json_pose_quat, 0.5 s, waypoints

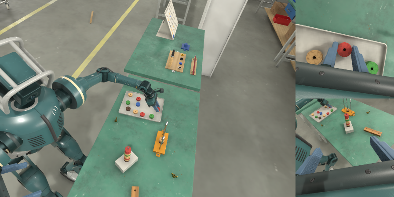R 303 -199 354, 29 81 -50, 95 -31 4, 110. L 416 612 25, 51 18 -84, 34 -94 0, 31. Base. Camera 683 -264 1045, -26 64 -72, 86 50 14
{"right": {"position": [0.303, -0.199, 0.354], "rotation": [0.279, -0.697, -0.515, -0.413], "gripper": 0.110}, "left": {"position": [0.416, 0.612, 0.025], "rotation": [0.049, -0.945, -0.163, -0.280], "gripper": 0.031}, "base": [0.000, 0.000, 0.000]}

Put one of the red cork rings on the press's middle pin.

{"right": {"position": [0.303, -0.200, 0.355]}, "left": {"position": [0.446, 0.560, 0.095], "rotation": [0.049, -0.945, -0.162, -0.280], "gripper": 0.001}}
